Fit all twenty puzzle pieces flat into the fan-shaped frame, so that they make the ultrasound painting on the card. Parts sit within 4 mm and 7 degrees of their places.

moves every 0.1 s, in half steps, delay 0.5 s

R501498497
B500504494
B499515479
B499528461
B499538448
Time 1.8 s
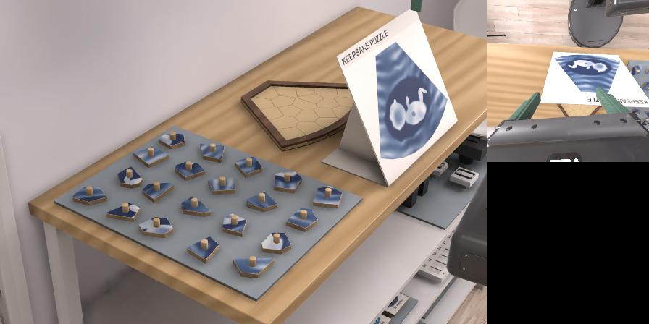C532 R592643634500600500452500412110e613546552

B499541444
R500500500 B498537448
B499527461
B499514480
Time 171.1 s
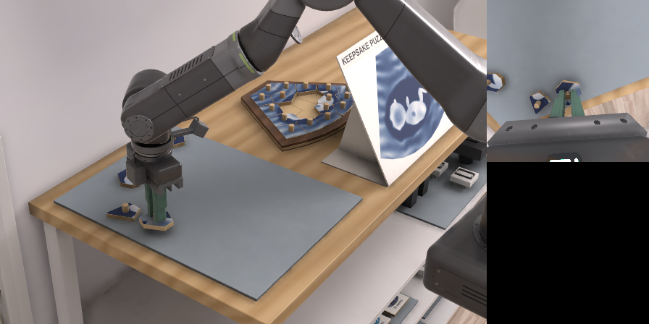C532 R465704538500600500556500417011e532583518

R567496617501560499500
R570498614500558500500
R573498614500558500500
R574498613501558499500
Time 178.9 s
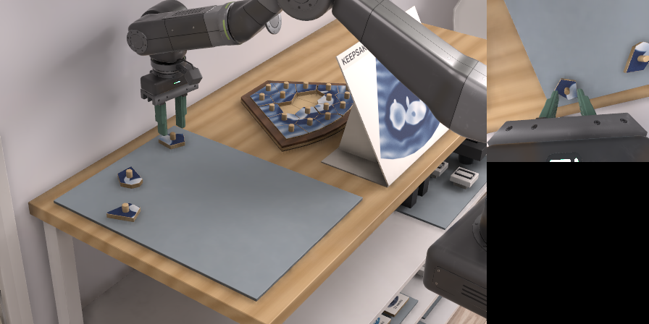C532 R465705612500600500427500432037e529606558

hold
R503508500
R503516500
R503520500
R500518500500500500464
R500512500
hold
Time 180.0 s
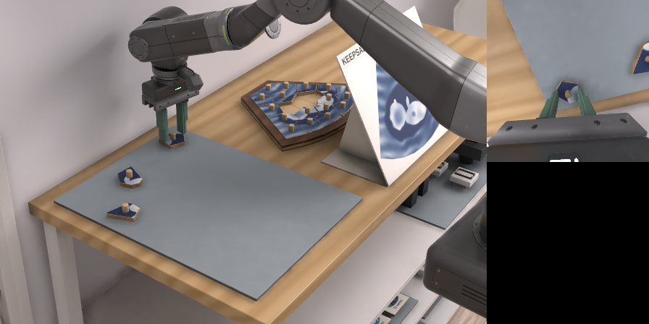C532 R466709612500600500427500432037e529608559

hold
R501486499
R503472500501498501500
R509462503501494501500
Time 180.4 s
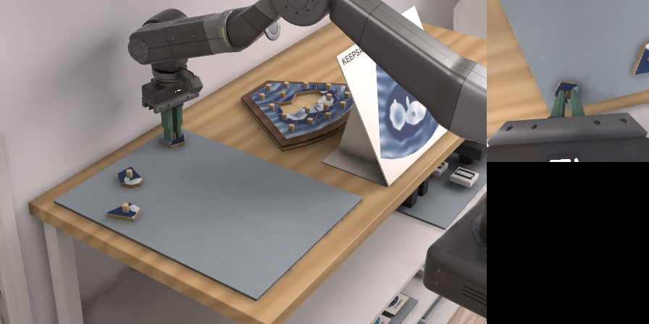C532 R466710612500600500427500432011e528609559

R520460508500486500500
R537464520499472499500
R554468528500458500500
R572480538500444500500
R582486542500436500500
R587494546499432499500
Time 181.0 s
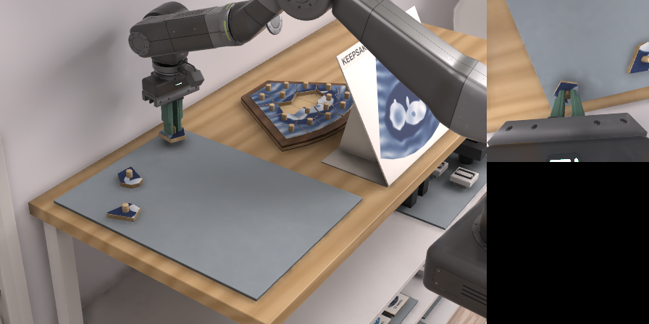C532 R466705612500600500428500430011e530605558

R587496546500430500500
R587500546500430500500
R587498546501430499500
R587498546501430499500
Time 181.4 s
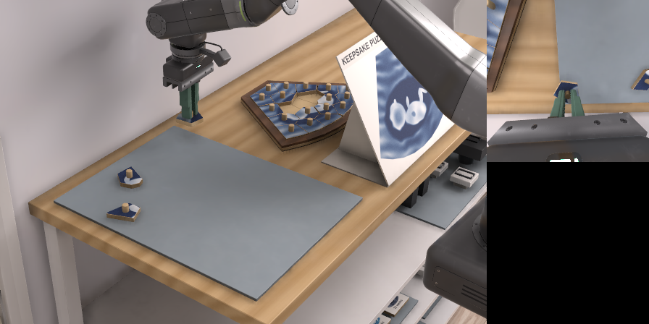C532 R477699618500600500452500412011e536597561

R585498545500430500500
R585500545500430500500
R584504543500432500500
R575506540500438500500
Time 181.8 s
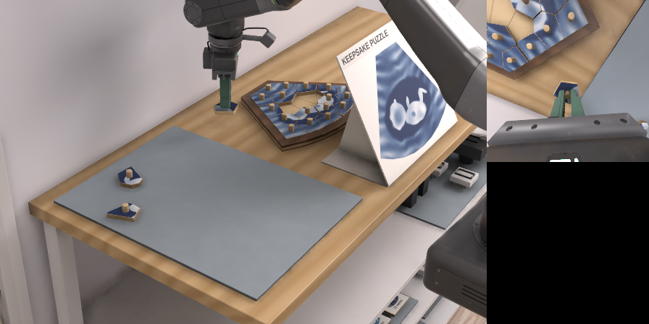C532 R495698628500600500501500400011e545591567

R564512532500448500500
R543514522501464499500
R527514513503478500500
R513508504500488500500
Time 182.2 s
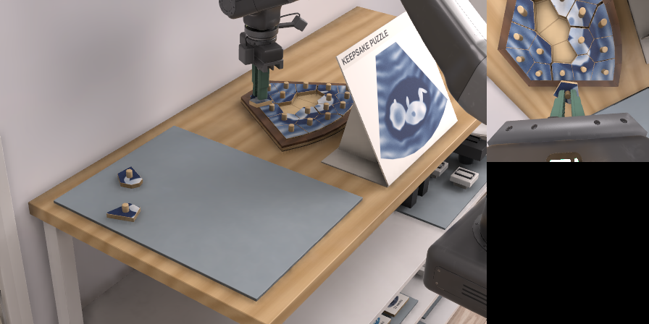C532 R513699638500600500551500414011e554588573

R506502500500496500500
hold
hold
hold
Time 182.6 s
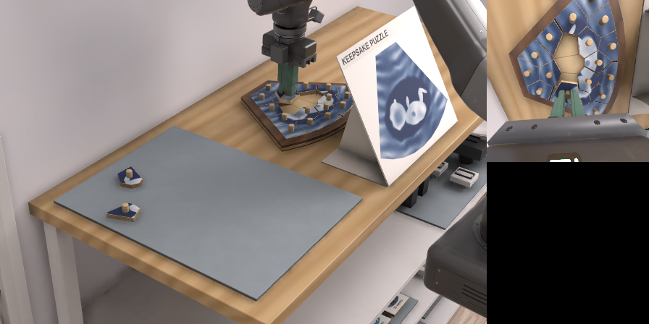C532 R527701646500600500579500439011e560588579

hold
hold
R500498497
hold
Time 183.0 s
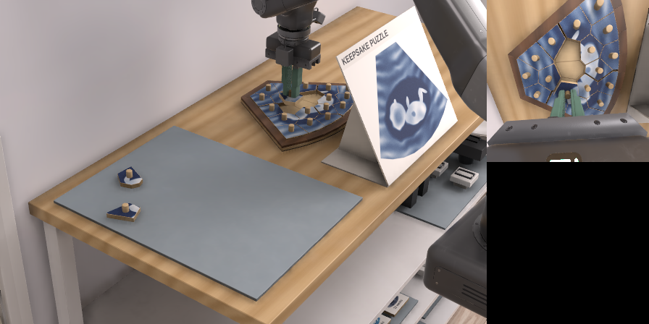C532 R528703646500600500582500443011e561588580

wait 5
R501506499
R500514500
R500518500
R500518497
R500516497
R500512497
R500508497
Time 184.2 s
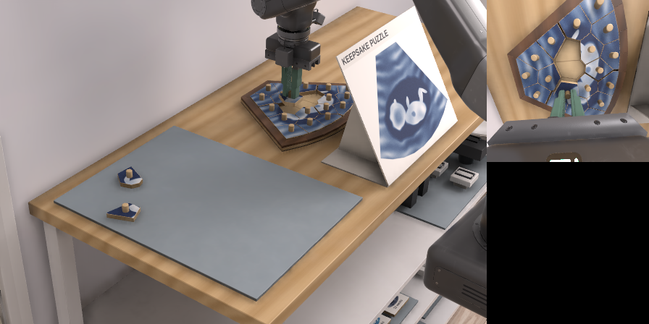C532 R528704646500600500582500443011e560588580

R500504497
R500504497
R500504497
hold
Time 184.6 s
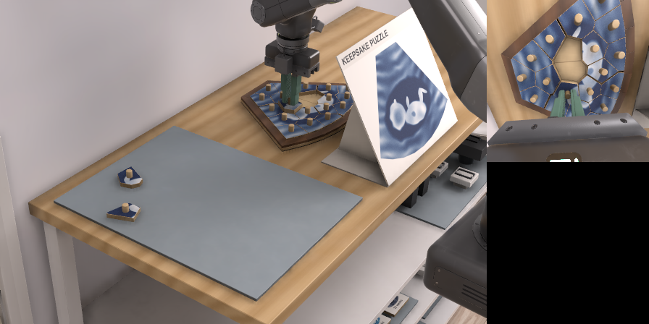C532 R528708646500600500582500443011e559591581

hold
R501498499500500500513
hold
hold
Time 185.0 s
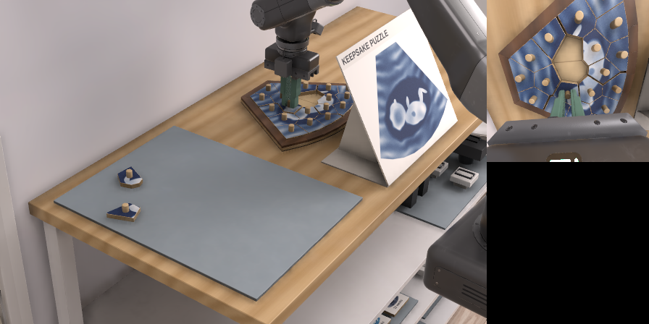C532 R528709646500600500582500443011e559592581

hold
hold
hold
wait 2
R500488497
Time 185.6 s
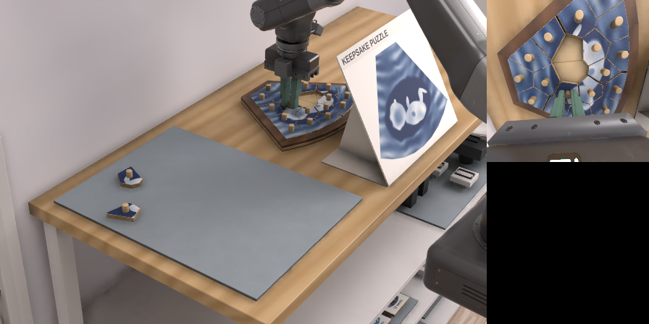C532 R528709646500600500582500443022e559592581

R500476497
R491468492500502500500
R481470482500506500513
R460474464500512500500
R442480448500520500500
R422486431500526500500
R410490420500528500500
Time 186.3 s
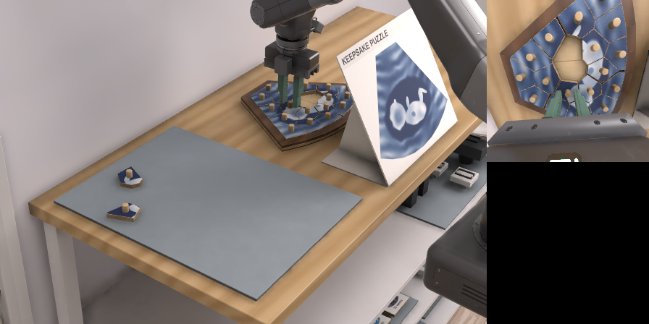C532 R528707646500600500582500443024e559590581

R406494416500530500500
R406498416500530500500
R406500416500530500500
R406498416501530501500
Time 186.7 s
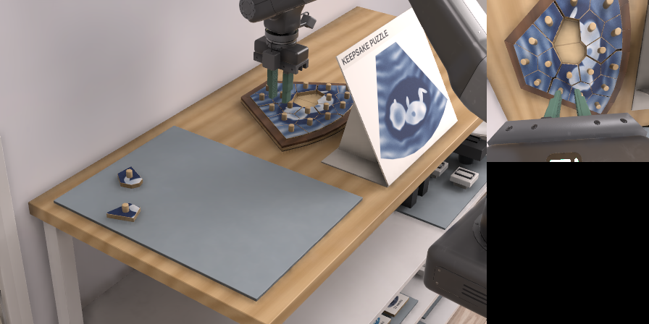C532 R520702639500600500577500436036e556587575

R406498416500532503500
R406498416499532501500
R407500417499530501500
R407500417500530500500
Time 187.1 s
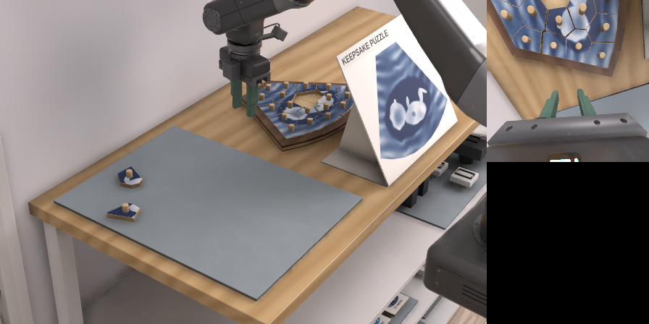C532 R500701622501600500561500421037e547587564

R407500417500530500500
R409504419499530501500
R419508426499526501500
R433512440500522500500
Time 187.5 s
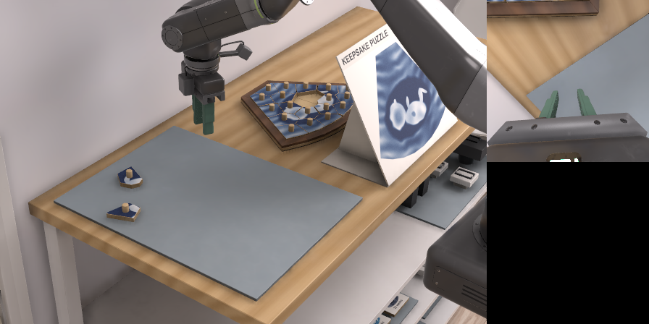C532 R479701604500600500541500409037e537590554

R453514457501516501500
R472514475500510503500
R489508489
hold
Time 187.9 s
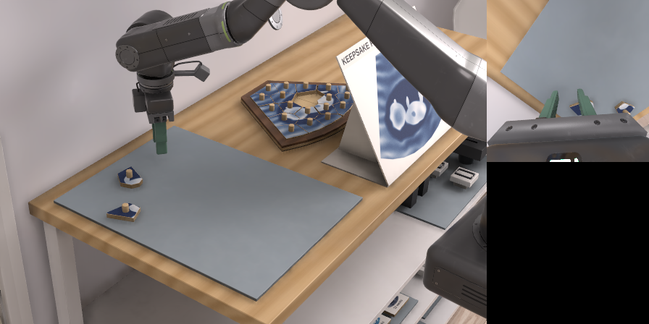C532 R459701586500600500519500402037e527597543

R501496499500500500500
R503496500
hold
hold
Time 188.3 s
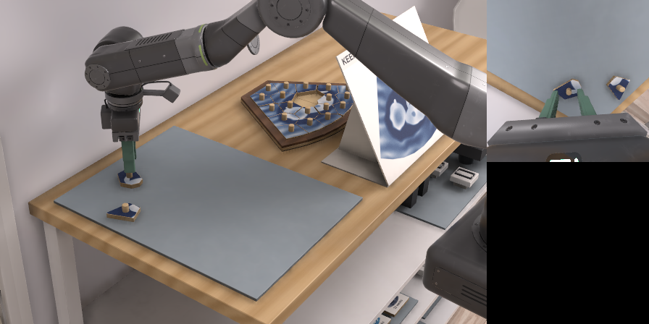C532 R448705576500600501507501400037e522605538

hold
hold
R504498501
hold
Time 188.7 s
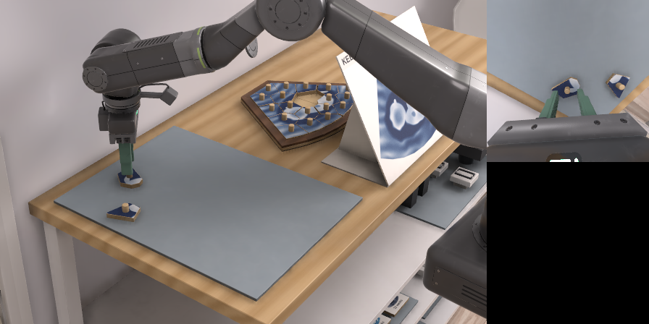C532 R447705576500600500506500400037e521605537

R503498503
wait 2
R503506500
R503516500
R503520500
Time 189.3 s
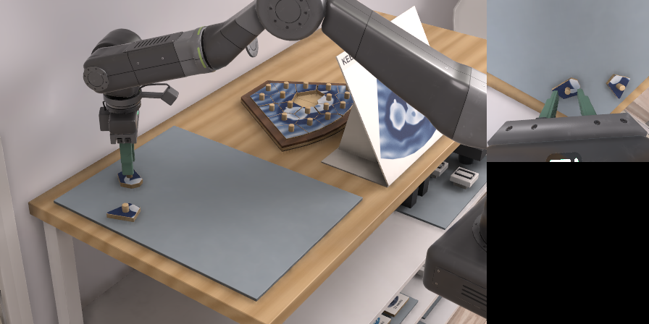C532 R447705576500600500506500400037e521605538

R503518500500500500464
R503510500
R503504500
hold
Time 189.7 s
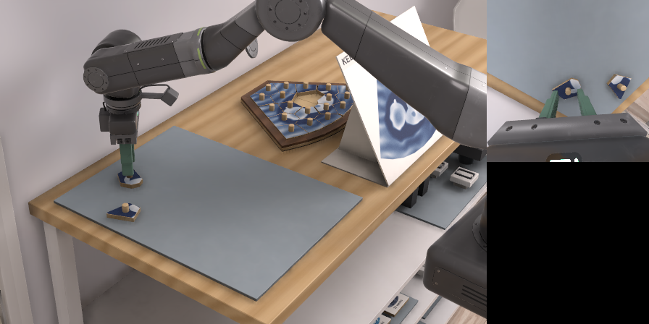C532 R447706576500600500506500400037e521606538

hold
hold
hold
hold
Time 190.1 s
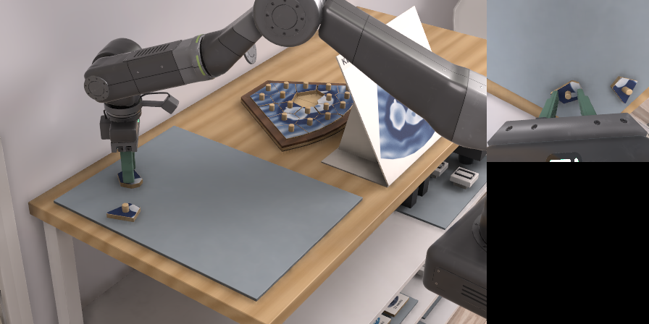C532 R447710576500600500506500400037e520608538

R501484499
R503472500
R511462508
R523460517499498501500
R540462534499494501500
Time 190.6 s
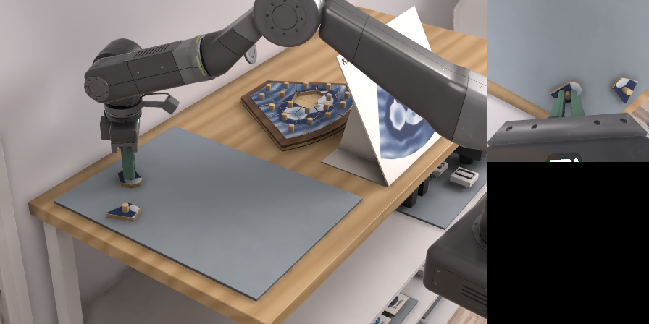C532 R447710576500600500506500400011e520608538

R560470550500492500500
R577480567500490500500
R590486577500488500500
R597492581500488500500
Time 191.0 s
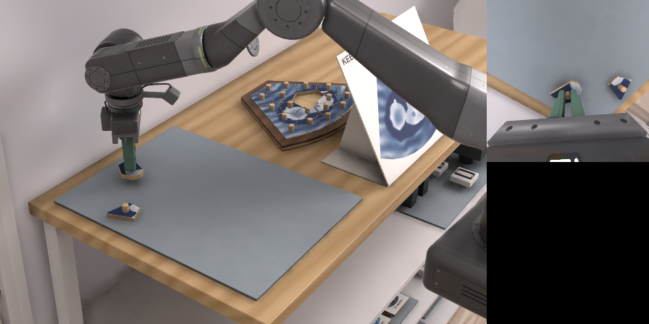C532 R449704577500600500506500400011e522605538

R597496581501488499500
R597498581501488499500
R595498580500488500500
R595498580500488500500
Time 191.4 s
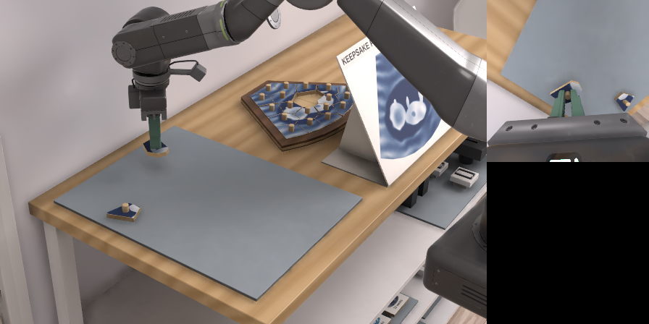C532 R462699589500600500513500401011e529595543

R595498580501488499500
R595498580501486499500
R595500580500486500500
R594498581500488500500
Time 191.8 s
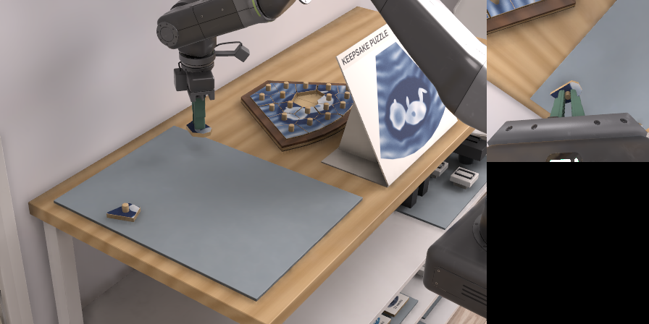C532 R482698607500600500522500402011e538588553

R595498580500488500500
R595500580501488499500
R594504578501488499500
R583508570500490500500
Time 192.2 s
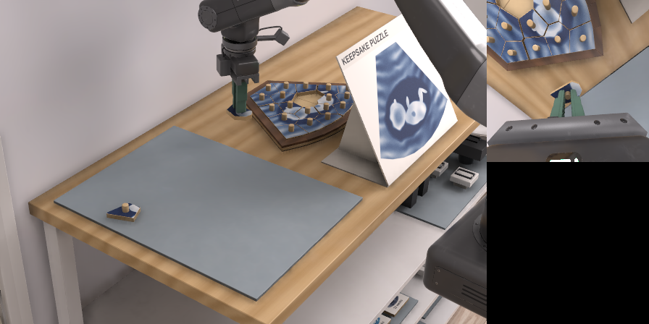C532 R502698624500600500532500405011e548585564

R568512559500490500500
R548514539
R530512524501496499500
R514508508
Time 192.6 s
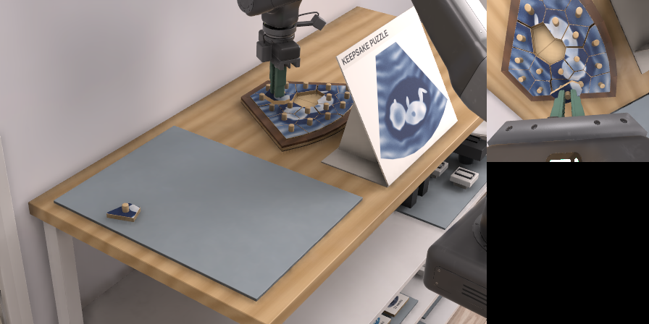C532 R523699642500600500540500408011e558585574

R504502501
hold
hold
hold
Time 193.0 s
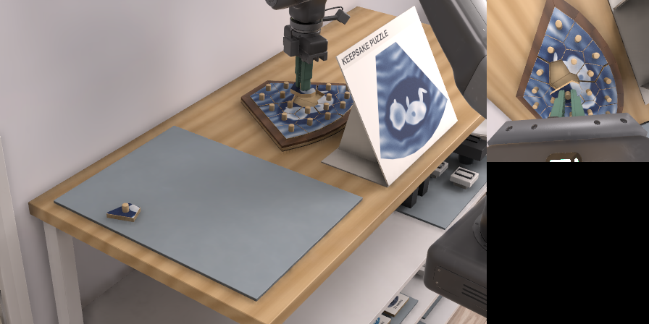C532 R536701653500600499545500411011e565589583

R500498497501500501500
R501500499
R500506497
R500514497
R500518497
R500518497
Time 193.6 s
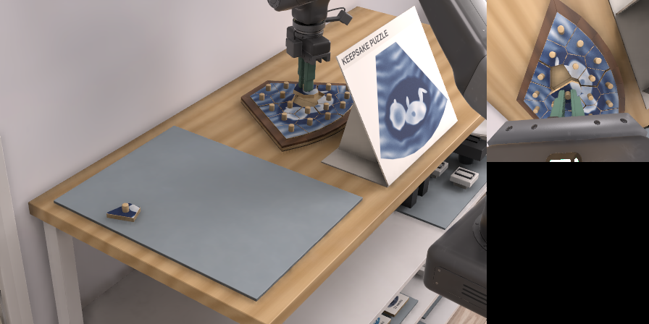C532 R537702654500600500546500411011e565589584

R500516497
R500512497
R501508496
R501504493
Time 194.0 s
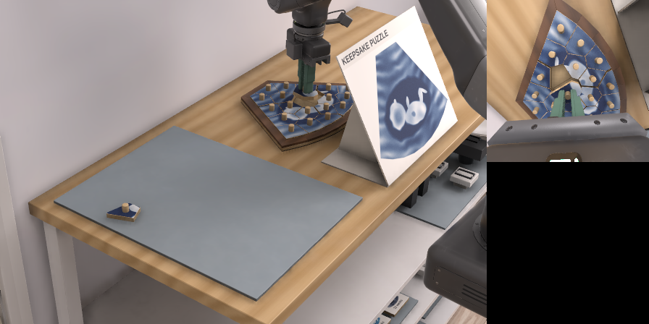C532 R537705654500600500546500411011e565591585

R500504494
hold
R499502499
hold
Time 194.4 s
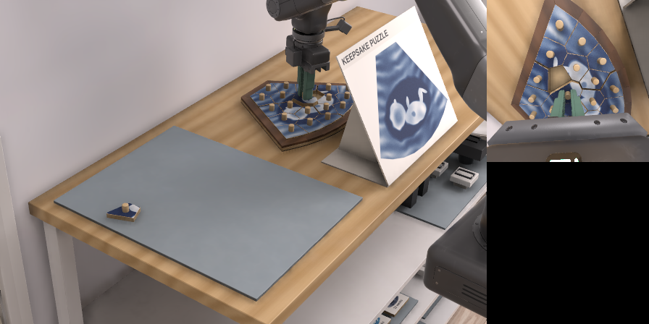C532 R537708654500600500546500411011e564592585

hold
R501498499
hold
hold
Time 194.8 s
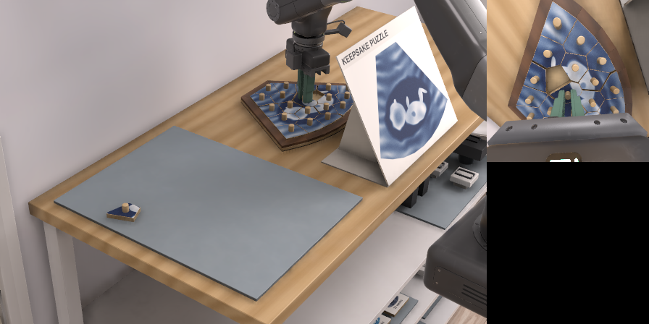C532 R537709653500600500546500411011e564592586

R500498497
R499498496
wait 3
R501498499500500500512
hold
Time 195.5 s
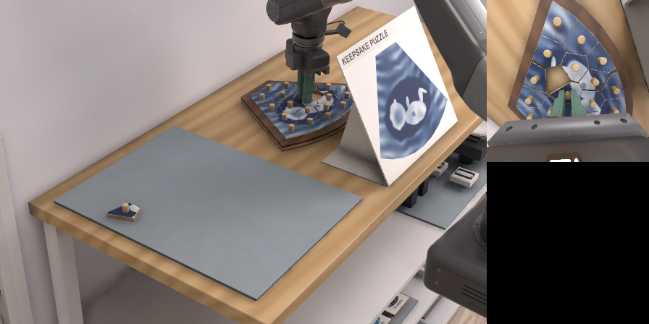C532 R536709653500600500546500411011e564593585

hold
R500498497
hold
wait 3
R501486499
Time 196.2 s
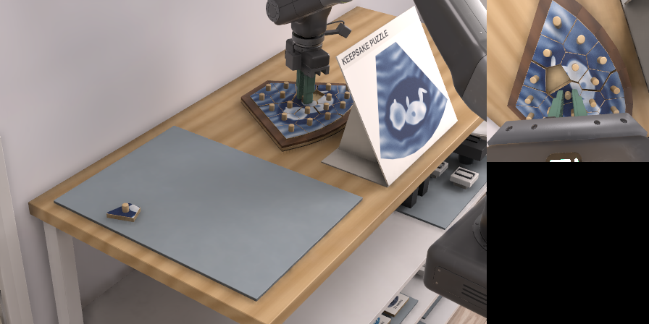C532 R536709653500600500546500411023e564593585

R500476497
R494470489500502500500
R484472476500502500514
R466474458500504500500
R450480437500506500500
R433484417500508500500
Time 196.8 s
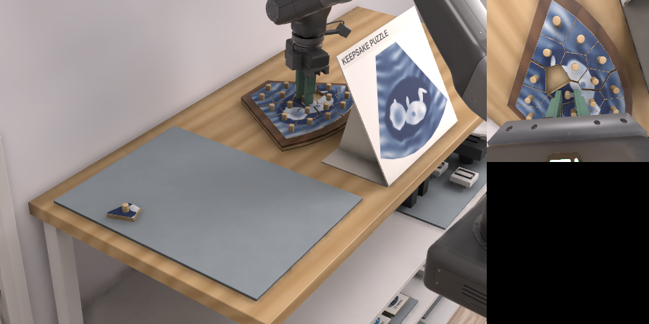C532 R536708653500600500546500411023e564592585

R423490404500508500500
R417496399500508500500
R417498399500508500500
R419498400500510500500
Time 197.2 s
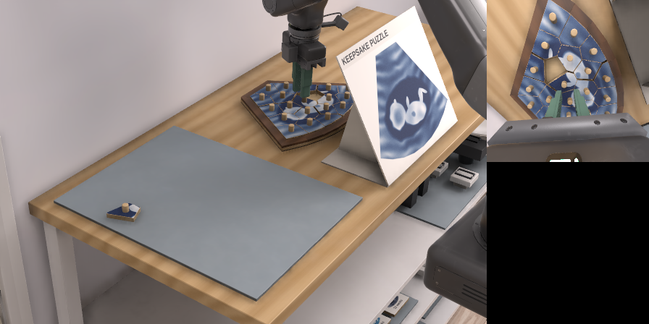C532 R531702647500600500544500410023e561586578

R419498400499510501500
R419498400499510501500
R420498399500508500500
R420498399500508500500
